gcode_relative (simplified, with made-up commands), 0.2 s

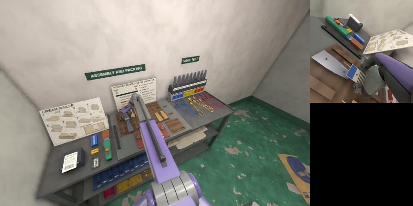R 737 -161 866, 2 3 -100, 28 96 4, 39, tips 15 21 122, 24 74 123, 6 74 123, -8 29 70, -17 31 62. Base. Camera 21 113 1618, 59 -52 -62, -66 -75 0

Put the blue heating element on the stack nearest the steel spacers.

G91 G1 X-44.8 Y-18.3 Z4.1 A-0.2 B0.0 C-0.1 S23.8
